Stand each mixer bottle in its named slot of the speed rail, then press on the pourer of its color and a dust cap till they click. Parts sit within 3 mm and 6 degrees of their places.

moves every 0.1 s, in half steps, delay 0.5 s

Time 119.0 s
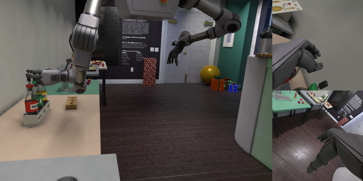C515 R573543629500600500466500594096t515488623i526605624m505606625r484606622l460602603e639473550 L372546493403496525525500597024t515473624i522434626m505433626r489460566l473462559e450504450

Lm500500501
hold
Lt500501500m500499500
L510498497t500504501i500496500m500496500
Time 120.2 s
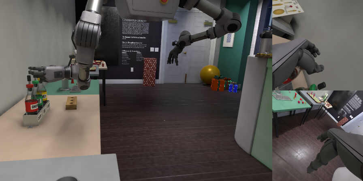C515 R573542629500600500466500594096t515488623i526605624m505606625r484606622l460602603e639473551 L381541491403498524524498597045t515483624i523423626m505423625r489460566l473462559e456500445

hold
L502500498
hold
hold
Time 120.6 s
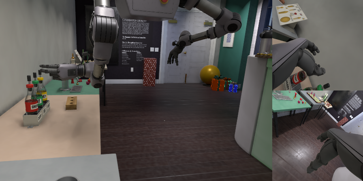C515 R574542629500600500466500594096t515488623i526605624m505606625r484606622l460602603e640473551 L397538487403498524524498597060t515490624i524416626m505416625r489460566l473462559e472495443

hold
hold
hold
hold
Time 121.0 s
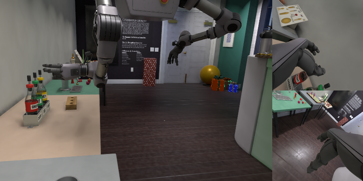C515 R573542629500600500466500594096t515488623i526605624m505606625r484606622l460602603e639473551 L399537487403498524524498597060t515491624i524416626m505416625r489460566l473462559e473494442

hold
hold
hold
hold
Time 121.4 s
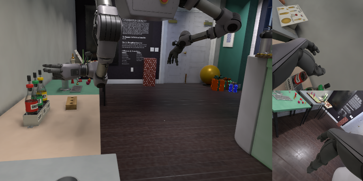C515 R573542629500600500466500594096t515488623i526605624m505606625r484606622l460602603e640473551 L399537487403498524524498597060t515491624i524416626m505416625r489460566l473462559e473494443

hold
hold
hold
hold
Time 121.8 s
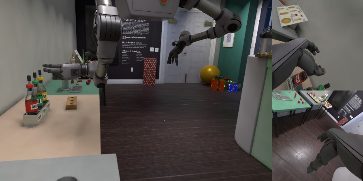C515 R573542629500600500466500594096t515488623i526605624m505606625r484606622l460602603e640473551 L399537487403498524524498597060t515491624i524416626m505416625r489460566l473462559e473494443

done
